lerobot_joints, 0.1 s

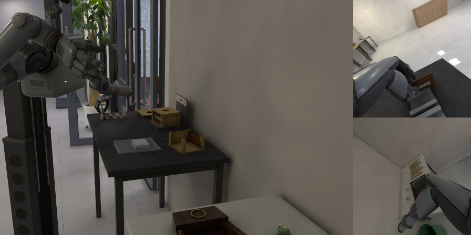R joints -29 55 68 141 -109 77 -59, 410 -372 1351, 86 44 -27, 31 -86 -40, 96, tips 17 -13 122, 29 106 123, 6 107 125, -18 107 121. L joints -4 41 71 38 -22 -95 137, -71 773 885, -17 19 -97, 87 50 -6, 19, tips 17 -29 123, 25 -65 125, 6 -65 124, -14 -65 121. Torso joints 784. Base. Camera 819 -1359 1460, -17 95 -26, 98 18 2
{"right_j1.pos": -28.6, "right_j2.pos": 54.7, "right_j3.pos": 68.5, "right_j4.pos": 140.7, "right_j5.pos": -108.5, "right_j6.pos": 76.9, "right_j7.pos": -58.9, "right_grip.pos": 100, "right_thumb_x.pos": 16.8, "right_thumb_y.pos": -12.7, "right_thumb_z.pos": 121.9, "right_index_x.pos": 29.1, "right_index_y.pos": 106.0, "right_index_z.pos": 123.5, "right_middle_x.pos": 5.6, "right_middle_y.pos": 107.0, "right_middle_z.pos": 124.6, "right_ring_x.pos": -18.0, "right_ring_y.pos": 106.8, "right_ring_z.pos": 121.1, "left_j1.pos": -4.5, "left_j2.pos": 41.1, "left_j3.pos": 70.5, "left_j4.pos": 38.4, "left_j5.pos": -21.5, "left_j6.pos": -95.2, "left_j7.pos": 137.0, "left_grip.pos": 20, "left_thumb_x.pos": 16.6, "left_thumb_y.pos": -29.0, "left_thumb_z.pos": 123.4, "left_index_x.pos": 25.1, "left_index_y.pos": -64.6, "left_index_z.pos": 124.8, "left_middle_x.pos": 5.6, "left_middle_y.pos": -64.8, "left_middle_z.pos": 124.3, "left_ring_x.pos": -14.2, "left_ring_y.pos": -65.1, "left_ring_z.pos": 121.1, "t1.pos": 784.5, "forward.pos": 0.0, "left.pos": 0.0, "turn_left.pos": 0.0}

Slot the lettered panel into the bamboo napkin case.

{"right_j1.pos": -28.6, "right_j2.pos": 54.7, "right_j3.pos": 68.5, "right_j4.pos": 140.7, "right_j5.pos": -108.5, "right_j6.pos": 76.9, "right_j7.pos": -58.9, "right_grip.pos": 100, "right_thumb_x.pos": 16.8, "right_thumb_y.pos": -12.7, "right_thumb_z.pos": 121.9, "right_index_x.pos": 29.1, "right_index_y.pos": 105.9, "right_index_z.pos": 123.5, "right_middle_x.pos": 5.6, "right_middle_y.pos": 107.0, "right_middle_z.pos": 124.6, "right_ring_x.pos": -18.0, "right_ring_y.pos": 106.8, "right_ring_z.pos": 121.1, "left_j1.pos": -4.4, "left_j2.pos": 41.2, "left_j3.pos": 70.5, "left_j4.pos": 38.1, "left_j5.pos": -21.4, "left_j6.pos": -94.9, "left_j7.pos": 137.1, "left_grip.pos": 20, "left_thumb_x.pos": 16.8, "left_thumb_y.pos": -29.4, "left_thumb_z.pos": 123.4, "left_index_x.pos": 25.0, "left_index_y.pos": -64.1, "left_index_z.pos": 124.8, "left_middle_x.pos": 5.6, "left_middle_y.pos": -64.9, "left_middle_z.pos": 124.3, "left_ring_x.pos": -14.0, "left_ring_y.pos": -65.2, "left_ring_z.pos": 121.1, "t1.pos": 784.5, "forward.pos": 0.0, "left.pos": 0.0, "turn_left.pos": 0.0}
